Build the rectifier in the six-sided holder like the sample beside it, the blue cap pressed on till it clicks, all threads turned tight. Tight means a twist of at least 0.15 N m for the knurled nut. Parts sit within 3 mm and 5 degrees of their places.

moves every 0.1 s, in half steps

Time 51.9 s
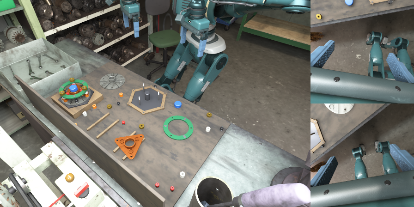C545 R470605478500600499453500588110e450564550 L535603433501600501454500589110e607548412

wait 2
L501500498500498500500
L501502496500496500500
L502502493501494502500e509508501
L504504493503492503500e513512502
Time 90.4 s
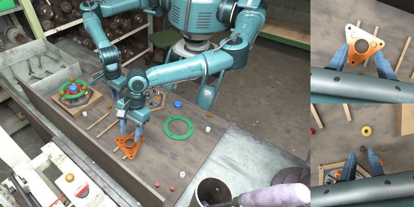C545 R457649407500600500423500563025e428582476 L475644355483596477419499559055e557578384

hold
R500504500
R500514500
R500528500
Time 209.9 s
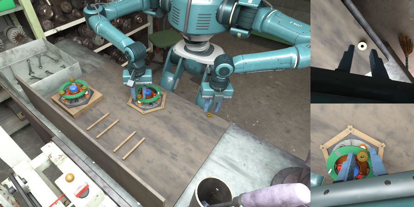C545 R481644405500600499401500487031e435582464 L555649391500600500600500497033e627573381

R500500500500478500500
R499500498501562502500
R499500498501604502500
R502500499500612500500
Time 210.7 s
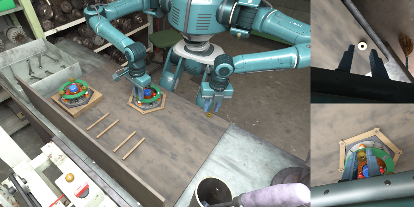C545 R481644405500600500438500579018e435583464 L555649391500600500600500497033e627573381

R502500499498612501500
R502500499498612501500
R502500499500612500500
R502500499500614500500
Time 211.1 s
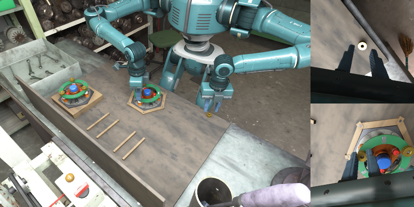C545 R481644405500600500515500599018e435585465 L555649391500600500600500497033e627573381

R501500498500614500500
R501500498500612500500
R501500498500612500500
R501500498500614500500
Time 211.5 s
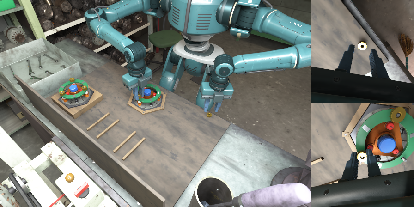C545 R481644405501600500583499556018e435587465 L555649391500600500600500497033e627573381

R501500498501614502500
R501500498501612502500e503504497
R501500498498612501500
R501500498498614501500
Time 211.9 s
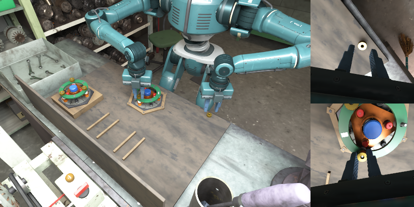C545 R481644405501600500598499478018e435588465 L555649391500600500600500497033e627573381

R501500498499614502500
R501500498501612502500
R501500498500612500500
R499500498498612501500
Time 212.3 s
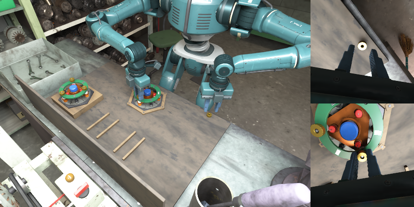C545 R481644405500600500550500414018e435591465 L555649391500600500600500497033e627573381

R499500498500612500500e502506499
R499500498500614500500
R499500498501614502500
R499500498501606502500
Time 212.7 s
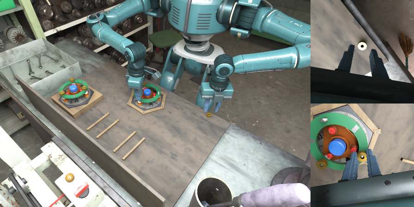C545 R481644405500600500471500404018e436592465 L555649391500600500600500497033e627573381

R500500500500568500500
hold
hold
hold
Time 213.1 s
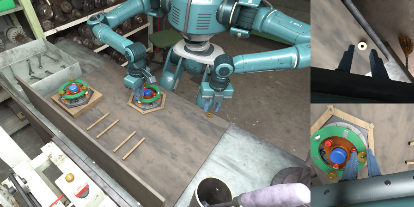C545 R481644405501600500444500417018e436593465 L555649391500600500600500497033e627573381

R500500500500454500513
R500500500500408500500
R500500500500388500500
R500500500500388500500
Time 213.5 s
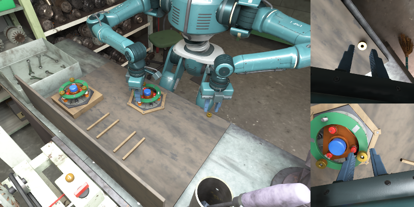C545 R481644405500600500493500400031e436592465 L555649391500600500600500497033e627573381

R500500500500388500500
R500500500499388498500
R500500500499388498500
R500500500500388500500
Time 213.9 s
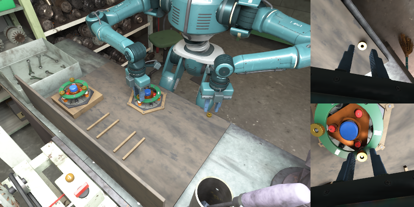C545 R481644405501600500568500426031e435590465 L555649391500600500600500497033e627573381

R500500500500386500500
R500500500500386500500
R500500500500388500500
R500500500500388500500
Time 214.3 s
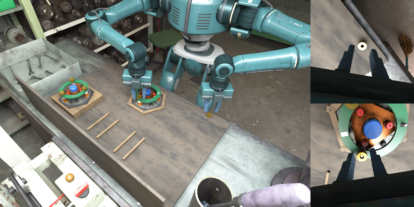C545 R481645405500600500600500499031e435588465 L555649391500600500600500497033e627573381

R500500500500388500500
R500500500500386500500
R500500500499386498500
R500500500501388498500e499486498
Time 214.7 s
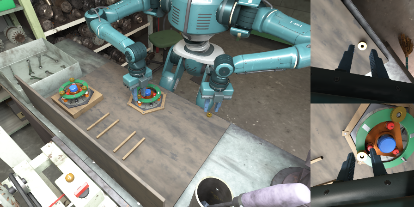C545 R481644405500600499568500573031e435587465 L555649391500600500600500497033e627573381

R500498500500388500500
R500498500500388500500
R500500500500388500500
R499500498500388500500
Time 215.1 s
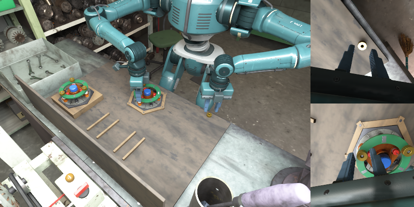C545 R481644405500600500494500600031e435584464 L555649391500600500600500497033e627573381

R500500500500386500500
R500500500500386500500
R500500500500388500500
R500500500500388500500
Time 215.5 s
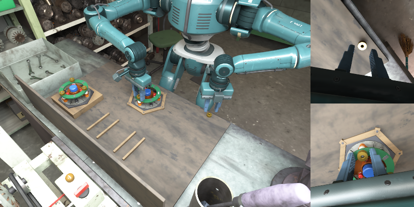C545 R481644405500600499423500563031e435583464 L555649391500600500600500497033e627573381

R500500500502388499500
R500500500502386499500
R500500500500386500500
R500500500500402500469
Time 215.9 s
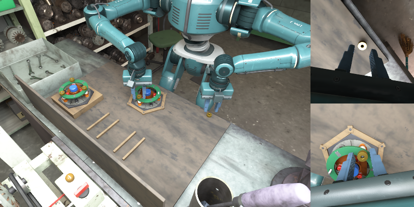C545 R481644405500600500401500486031e435582464 L555649391500600500600500497033e627573381

R500500500500478500500
R500500500500562500500
R500500500500604500500
R501500502500612500500
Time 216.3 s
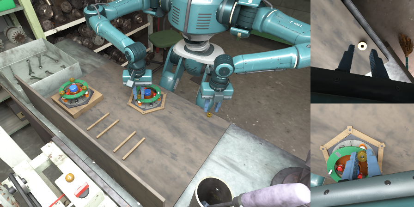C545 R481644405500600500400500508019e435583464 L555649391500600500600500497033e627573381

R501500502500614500500e500500500
R502500501500614500500
R502500501500612500500
R502500499500612500500
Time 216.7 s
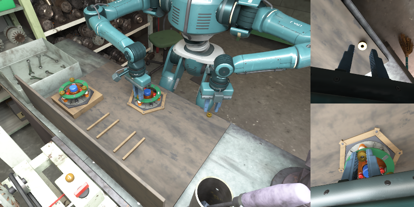C545 R481644405500600500438500579018e435583464 L555649391500600500600500497033e627573381

R502500499500612500500
R502500499500612500500
R504500499500614500500
R504500499501614502500
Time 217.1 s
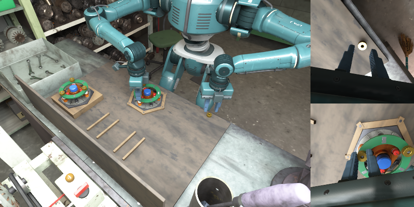C545 R481644405500600500516500599018e435585465 L555649391500600500600500497033e627573381

R504500499500612500500
R504500499500612500500
R503500497500612500500
R503500497498612501500e500502500
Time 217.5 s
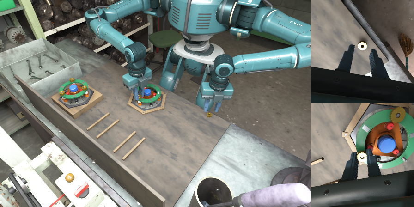C545 R481644405500600500583500556018e435587465 L555649391500600500600500497033e627573381

R503500497498614501500
R501500498498614501500
R501500498498612501500
R501500498498612501500
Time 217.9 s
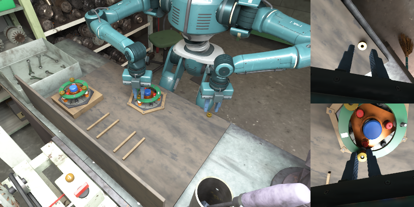C545 R481644405500600500598500478018e435588465 L555649391500600500600500497033e627573381

R501500498498614501500
R501500498500614500500
R499500498501612502500
R499500498501612502500
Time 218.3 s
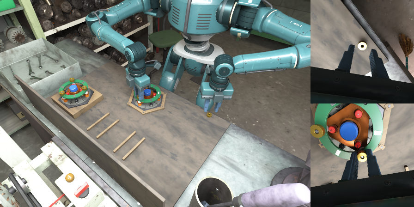C545 R481644405501600500550500414018e435590465 L555649391500600500600500497033e627573381

R499500498501612502500
R499500498501614502500
R499500498500614500500e502504499
R499500498500606500500
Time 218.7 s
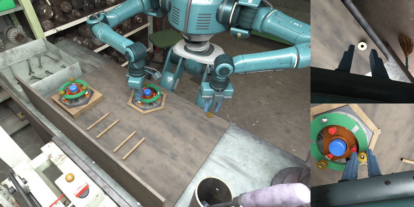C545 R481644405500600500471500404018e436592465 L555649391500600500600500497033e627573381

R500500500500568500500
hold
hold
hold
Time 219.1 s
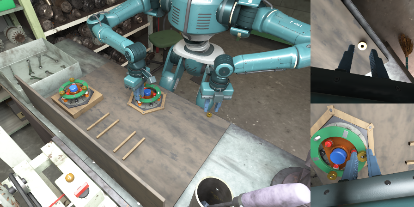C545 R481644405501600500444500417018e436593465 L555649391500600500600500497033e627573381

R500500500500454500513
R500500500500408500500
R500500500500388500500
R500500500500388500500
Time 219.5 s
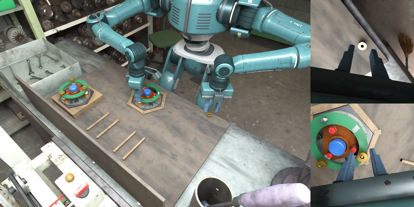C545 R481645405500600500493500400031e436591465 L555649391500600500600500497033e627573381

R500500500500388500500
R500500500500388500500
R500500500500388500500
R500500500499386498500
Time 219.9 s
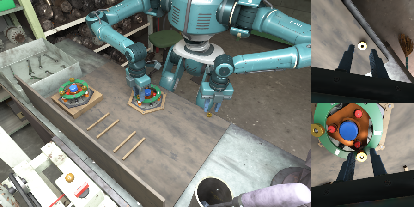C545 R481645405500600500568500426031e435589465 L555649391500600500600500497033e627573381

R500500500499386498500
R498500501500388500500
R500500500500388500500
R500500500500388500500
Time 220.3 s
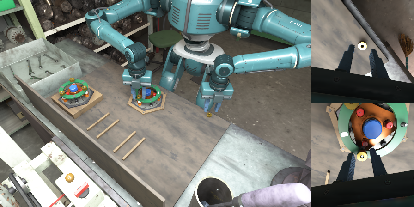C545 R481645405500600500600500499031e435588465 L555649391500600500600500497033e627573381

R500500500500386500500
R500500500500386500500
R500500500500388500500
R500498500500388500500
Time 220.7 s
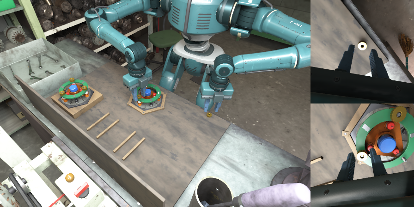C545 R481645405500600500569500573031e435586465 L555649391500600500600500497033e627573381

R500498500500388500500
R500500500502388499500
R500500500502386499500
R500500500499386498500
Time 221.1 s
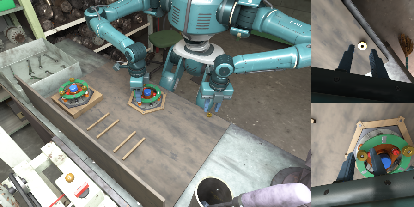C545 R481644405500600500494500600031e435585464 L555649391500600500600500497033e627573381

R500500500499388498500
R500500500500388500500
R500500500500386500500
R500500500500386500500
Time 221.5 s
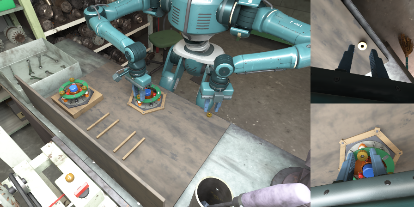C545 R481644405500600500422501563031e435584464 L555649391500600500600500497033e627573381

R500500500500388500500
R500500500500388500500e503490495
R500500500500388500500
R500500500500402500469
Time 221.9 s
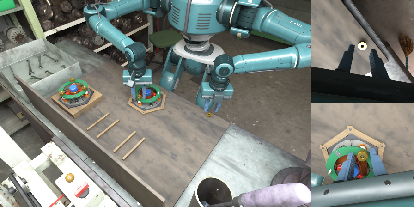C545 R481644405500600500401500487031e435582464 L555649391500600500600500497033e627573381

R500500500500478500500
R500500500500560500500
R500500500500604500500
R500500500500612500500
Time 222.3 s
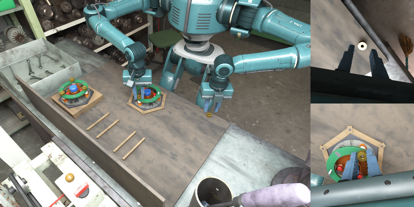C545 R481644405500600500400500508019e435583464 L555649391500600500600500497033e627573381

R500500500500614500500
R502500499500614500500
R502500499500614500500e501498498
R502500499500612500500
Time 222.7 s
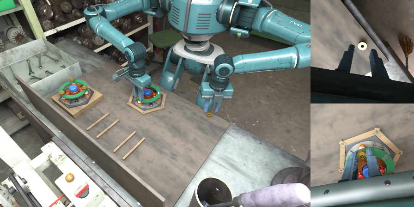C545 R481644405500600500439501579018e435583464 L555649391500600500600500497033e627573381

R502500499500612500500
R502500499500612500500
R502500499500612500500
R502500499500614500500
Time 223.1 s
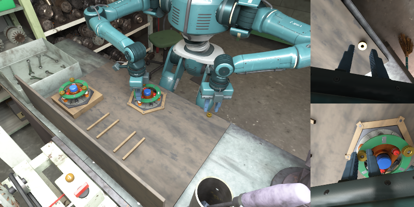C545 R481644405500600500515500599018e435584465 L555649391500600500600500497033e627573381

R502500499500614500500
R502500499500612500500
R501500498500612500500
R501500498500612500500
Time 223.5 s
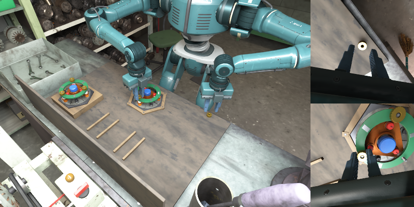C545 R481645405500600500583500556018e435586465 L555649391500600500600500497033e627573381

R501500498500614500500
R501500498500614500500
R501500498501612502500
R501500498501612502500
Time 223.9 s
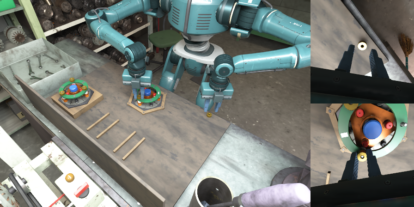C545 R481645405500600500598500478018e435588465 L555649391500600500600500497033e627573381

R501500498500614500500
R501500498498614501500e502506499
R499500498499612502500
R499500498500612500500
